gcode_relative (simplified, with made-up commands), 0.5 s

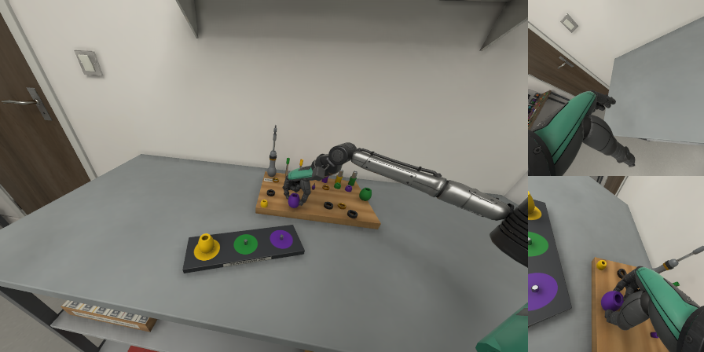R 556 -311 68, 0 0 -100, 85 52 0, 20, tips 15 21 124, 15 70 126, 6 43 70, -10 40 62, -21 40 56. L 507 329 287, 0 0 -100, -100 0 0, 96, tips 15 12 123, 21 -106 124, 4 -106 125, -13 -107 122, -28 -104 102. Base. Head -20 23. Camera 154 -33 436, 80 -32 -51, -35 -94 5

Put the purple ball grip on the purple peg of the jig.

T1 G91 G1 X-76.5 Y70.6 Z8.0 A0.0 B0.0 C0.0 S5.7
T1 M100 (middle) 0.0 0.1 -3.7
T1 M100 (ring) 0.2 1.0 -3.5
T1 M100 (little) -0.8 -0.1 -2.1
